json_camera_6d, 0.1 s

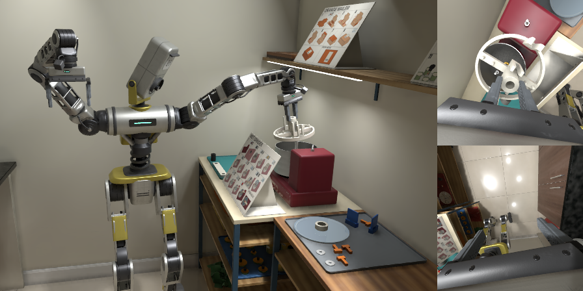R -500 -143 1318, -2 96 27, -95 7 -31, 110. L 346 -133 1847, 17 93 33, -84 32 -44, 33. Base. Camera 749, 2 -96 -27
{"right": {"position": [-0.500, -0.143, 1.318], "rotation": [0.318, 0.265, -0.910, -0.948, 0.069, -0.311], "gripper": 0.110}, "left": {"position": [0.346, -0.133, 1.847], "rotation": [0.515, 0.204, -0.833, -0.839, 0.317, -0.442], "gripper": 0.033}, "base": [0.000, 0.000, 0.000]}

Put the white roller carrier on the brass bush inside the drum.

{"right": {"position": [-0.501, -0.143, 1.318], "rotation": [0.318, 0.265, -0.910, -0.948, 0.070, -0.311], "gripper": 0.110}, "left": {"position": [0.348, -0.136, 1.851], "rotation": [0.515, 0.200, -0.833, -0.838, 0.321, -0.441], "gripper": 0.023}, "base": [0.000, 0.000, 0.000]}
